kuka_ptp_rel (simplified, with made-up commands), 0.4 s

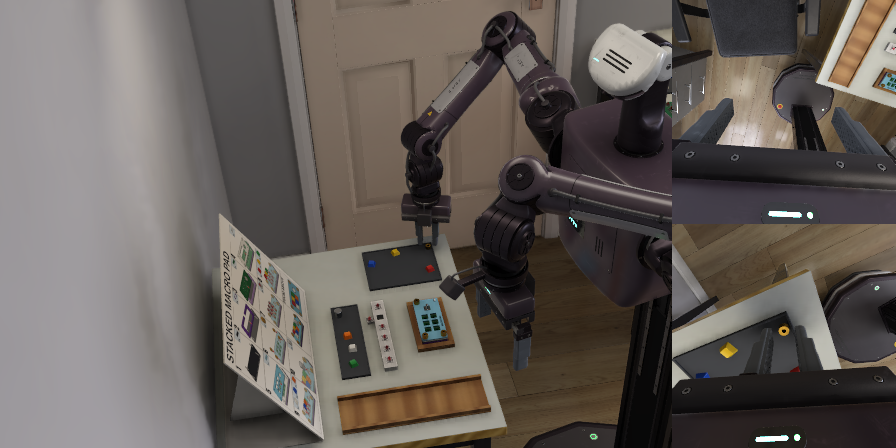R joints 62 104 -102 113 -51 -8 36, 243 -486 33, 0 0 -100, -86 51 0, 24. L joints 161 35 -130 112 -80 52 151, 402 192 443, 0 0 -100, 0 -100 0, 110. Torso joints 775. Base. Camera 877 1077 1532, -20 -74 -65, -94 33 -9

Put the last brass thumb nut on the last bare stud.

R: PTP_REL {A1 -0.16, A2 -0.20, A3 -0.22, A4 -0.14, A5 0.38, A6 -0.09, A7 -0.01}
